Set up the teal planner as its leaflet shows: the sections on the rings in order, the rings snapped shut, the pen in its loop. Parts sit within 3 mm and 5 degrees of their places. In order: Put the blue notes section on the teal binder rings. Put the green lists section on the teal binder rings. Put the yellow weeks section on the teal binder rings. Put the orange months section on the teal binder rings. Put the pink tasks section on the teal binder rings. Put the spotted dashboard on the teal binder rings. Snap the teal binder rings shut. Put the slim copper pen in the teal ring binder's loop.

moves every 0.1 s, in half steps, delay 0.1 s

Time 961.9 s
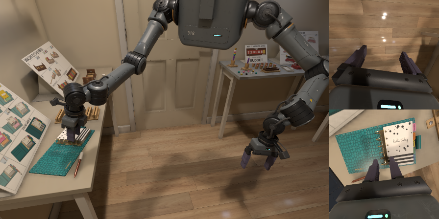C534 R401635395471596503510500599038e461579469 L594659377489599489401489500094e661574426

hold
hold
R500506500
R501516501
R501520501
R500520500
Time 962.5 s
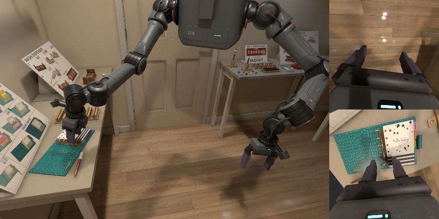C534 R401637396471596503510500599044e462579469 L594659377489599489401489500094e661574426

R500518500
R500512500
R500508500
hold
hold
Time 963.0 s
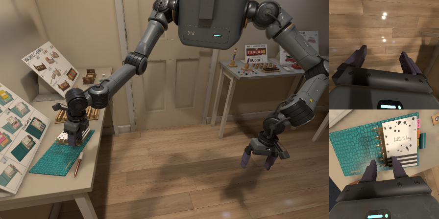C534 R401640396471596503510500599044e463579468 L594659377489599489401489500094e661574426

hold
R500500506500500500470
R500500508
R500500511
R502500510
R500500506
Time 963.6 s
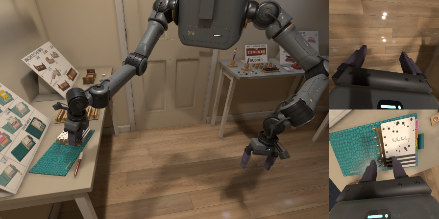C534 R401640397471596503510500599044e462581470 L594659377489599489401489500094e661574426

hold
hold
hold
hold
R500496500500500500530e503496494
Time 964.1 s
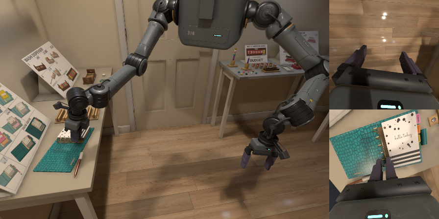C534 R401640398471596503510500599014e462581471 L594659377489599489401489500094e661574426

R500494500
R500494500
hold
R499498501500498500500
R500500503500496500500
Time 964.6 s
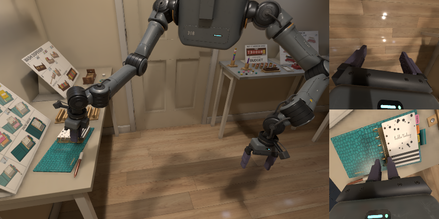C534 R401639398471596503510500599028e463581470 L594659377489599489401489500094e661574426

R500500506500492500500
R500500508500488500500
R499502507500490500500e496516518
Re496508513
hold
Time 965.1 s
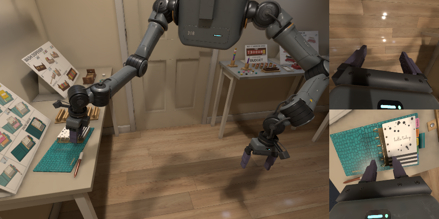C534 R401639399471596501503500600044e462584474 L594659377489599489401489500094e661574426

hold
hold
hold
R500504500
R501508499
R503508500
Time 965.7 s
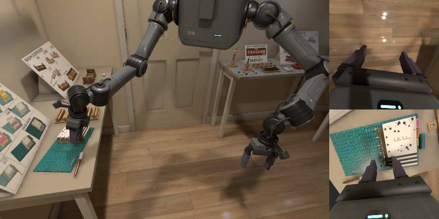C534 R401640399471596501502500600044e462584474 L594659377489599489401489500094e661574426

R501506501
hold
hold
R500500503500500500470
R500500508
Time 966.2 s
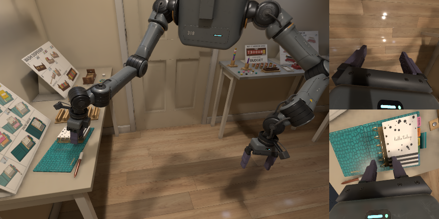C534 R401641399471596501502500600044e462585474 L594659377489599489401489500094e661574426

R500500511
R499502510
hold
hold
hold
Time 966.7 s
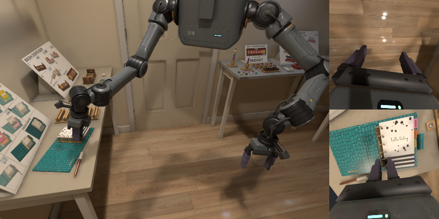C534 R401641401471596501502500600019e462586476 L594659377489599489401489500094e661574426

hold
R503500500500498500511
hold
R500502500
hold
R500500500
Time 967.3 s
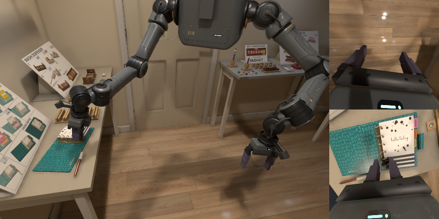C534 R401641401471596500502501600030e462587477 L594659377489599489401489500094e661574426

R500492500
R500484500
R500476500
R500472500
R500476500
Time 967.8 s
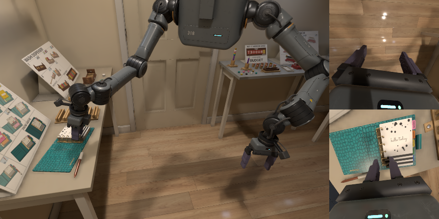C534 R401638401471596500502500600030e461586477 L594659377489599489401489500094e661574426

R500484500
R500490500
R500494500
hold
hold
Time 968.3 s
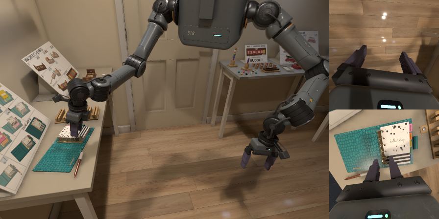C534 R401634401471596500502500600030e460586478 L594659377489599489401489500094e661574426

hold
B503502501
B513509506
B526517511
B537524516
B542528518
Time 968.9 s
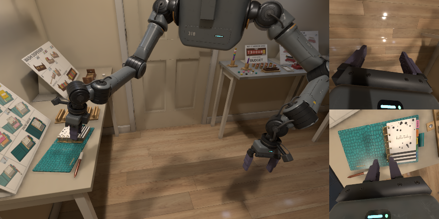C534 R404634394471596500500500600030e461586470 L597660372489599489401489498094e663574421

B542528518
B535524515
B524516510
B510507505
hold
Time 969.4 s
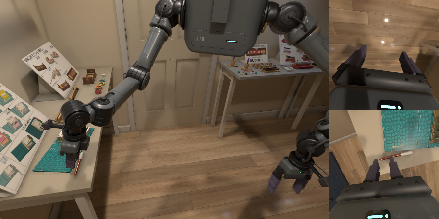C534 R416633358471596498494501600030e468586440 L610659348490599488401489493094e672574404

R496502510
hold
hold
hold
hold
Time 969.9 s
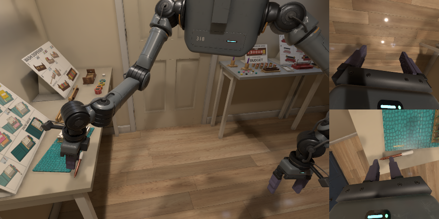C534 R416633359471596498494500600030e468586440 L610659349490599488401489492094e672574404

hold
hold
hold
R500500503496514496500
R500500508494528492500
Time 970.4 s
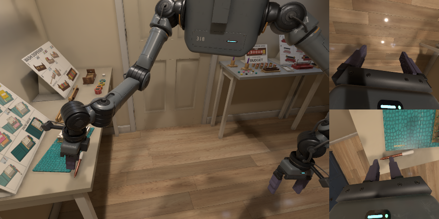C534 R416633359471596498494500600030e468586440 L610659349490599488401489492094e672574404

R499500513493534490500
R498498514493534490500
R498498517491536489500
R498498520491536489500
R499500521493536490500
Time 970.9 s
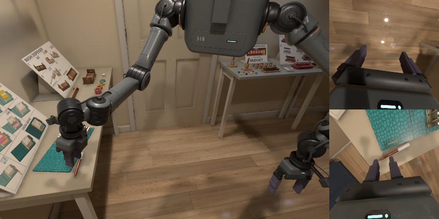C534 R415633362479598498525507597030e468585439 L610659349490599488401489492094e672574404

R496500521493536490500
R495500523491534489500
R495498523491534489500
R496500524493536490500
R496500524493536490500
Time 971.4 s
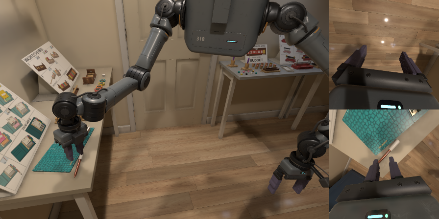C534 R415633368488599496556510582030e468587441 L610659349490599488401489492094e672574404

R495500523493536490500e496502504
R495500523491534489500e497500503
R496502521491534489500
R496504521493536490500
R498504520493536490500
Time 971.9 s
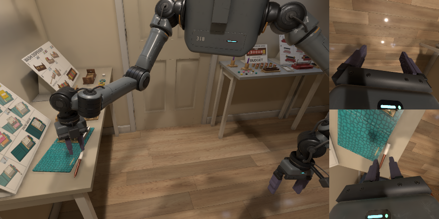C534 R413633375496599490581509557030e467588443 L610659349490599488401489492094e672574404

R498506517493534490500
R498506514491534489500
R496508513491534489500
R496510510493534490500e513508501
R499512507494530492500e516510501
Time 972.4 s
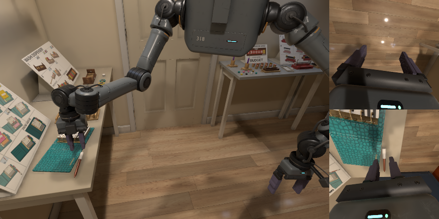C534 R412635379501598482596503526030e468590445 L610659349490599488401489492094e672574404

R502514504497518494500e514508500
R500512500499506499500e513504498
R499508499
R500504500
R500502500
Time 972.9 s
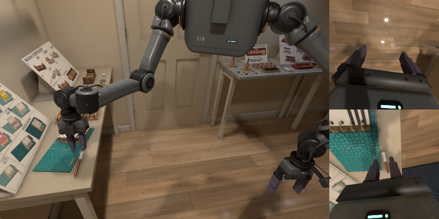C534 R412638380502598479599500512030e472591444 L610659349490599488401489492094e672574404

hold
hold
R501516499
R503530500
R503532500
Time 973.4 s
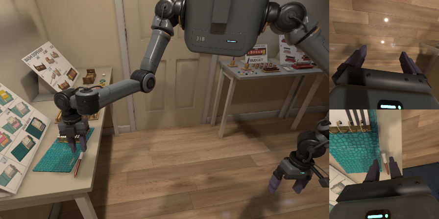C534 R412641380503598479599500512030e473591444 L609659349490599488401489492094e672574404

R501526499500498500500
R500518500
R500514500
hold
hold
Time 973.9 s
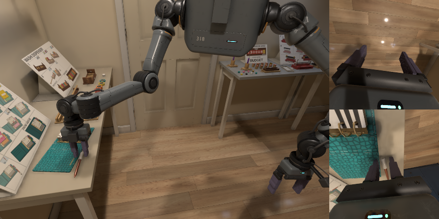C534 R413646380503598479599500513030e477591441 L610659349490599488401489492094e672574404

hold
R500502500500500500470
hold
hold
hold
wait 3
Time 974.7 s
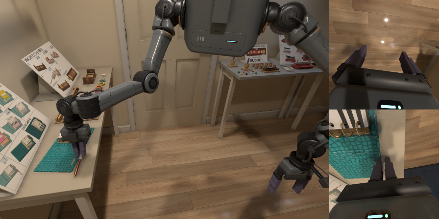C534 R412646380503598479599500513012e477591441 L610659349490599488401489492094e672574404

hold
R501496501
R501490501
R500480500
R499470499
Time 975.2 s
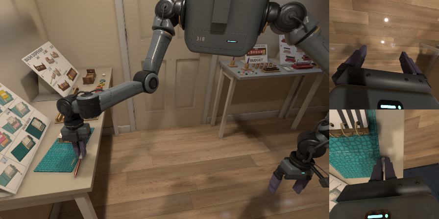C534 R413645380503598479599500513011e476592442 L610659350490599488401489492094e672574404

R499466504499508501500
R502468513496524502500
R508476524494534500500
R509482534494538500500e501530551
R508484541494538503500e506536564
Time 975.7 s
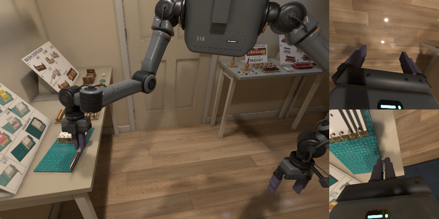C534 R413637383498597477600501497011e474595448 L610659349490599488401489492094e672574404

R511486546494536503500e507534568
R513490551493536502500e507532571
R513492553493538502500e510530573
R514496558494538500500e512526575
R517498560496536502500e515520575
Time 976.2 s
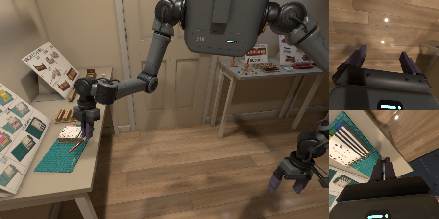C534 R416634396486595474592502461011e475604467 L610659349490599488401489492094e672574404

R516500562494538503500e516516576
R516500562496538502500e509512575
R517504560497538500500e500506578
R517506560499538499500
R517506558500536497500
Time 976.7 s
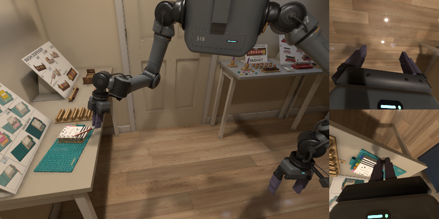C534 R421634413476594477572501431011e478607489 L610659349490599488401489492094e672574404

R514508555501536496500e475484567
R514510549503538494500e473482560
R515512545503538494500e469478550
R514512538504538496500e476480540
R512514528504538496500e477484527
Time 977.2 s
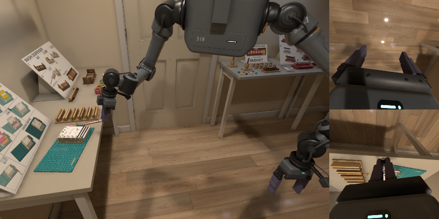C534 R425636428472595487543500410011e470603507 L610659350490599488401489492094e672574404

R510516515501538496500e471484511
R507518504500538494500e472486495
R503518489500536494500
R499520475498534493500
R497520475497524494500
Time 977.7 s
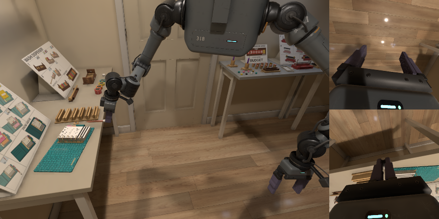C534 R428641431474597499509501400011e463599509 L610659350490599488401489492094e672574404

R494522486498510496500
R493518499
R496512502
R496506502
R497504500
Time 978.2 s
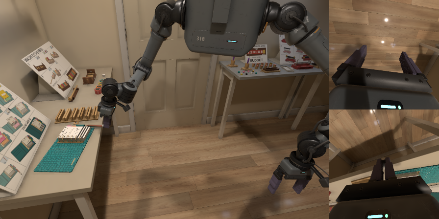C534 R426646427477597500498500400011e466602502 L610659350490599488401489492094e672574404

hold
hold
R499500499
hold
R500500500
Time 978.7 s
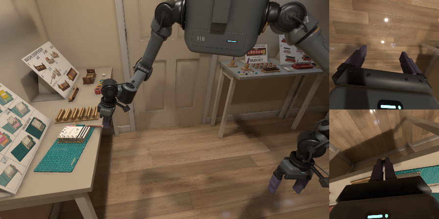C534 R426646427477597500498500400011e467602502 L610659350490599488401489492094e672574404

hold
hold
R493500502
R487500502501498501500
R480500500
R475498501499498501500
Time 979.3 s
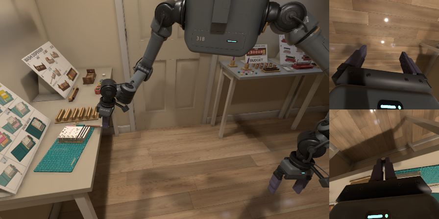C534 R424646428477597501499501400011e467602502 L610659349490599488401489492094e672574404

R475500501
R475500501
R473498499
R476500499
R480500500
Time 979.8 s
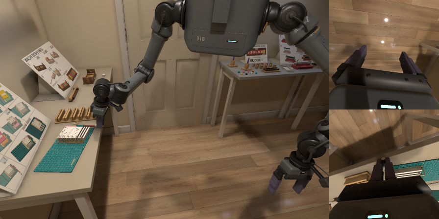C534 R417646428477597500499500400011e469604498 L610659349490599488401489492094e672574404

R486500500
R492500500
hold
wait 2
R500500500500500500510
R500500500500500500509
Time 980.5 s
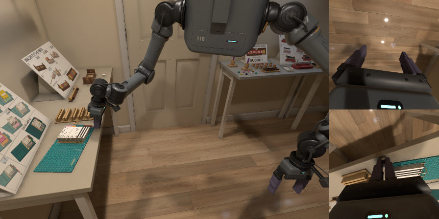C534 R414646428476597500499500400011e470604496 L610659349490599488401489492094e672574404

hold
hold
hold
hold
R506500500
R513500498
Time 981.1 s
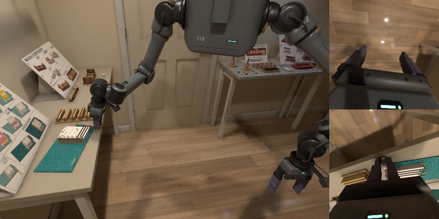C534 R414646428476597500499500400020e470604496 L610659349490599488401489492094e672574404

R521502498
R528502499
R528502499
R527502498
R523502502
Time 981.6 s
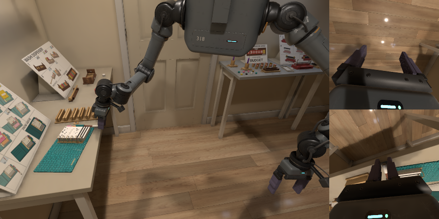C534 R420647428476597500499500400020e469604499 L610659350490599488401489492094e672574404

R513500512
R505500518
R498500517
R488500510500500497500e497500500
R476500505e498502487
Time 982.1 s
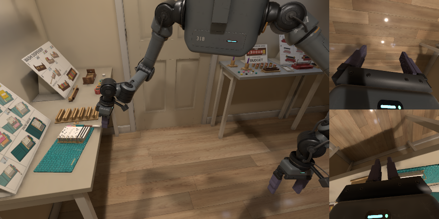C534 R423647430476597500499500400020e470603503 L610659350490599488401489492094e672574404

R469500501501500496500e504504479
R469500501500500494500e505506474
R470500499500500494500e504506473
R469500501500500494500e501504473
R472500501e499502477
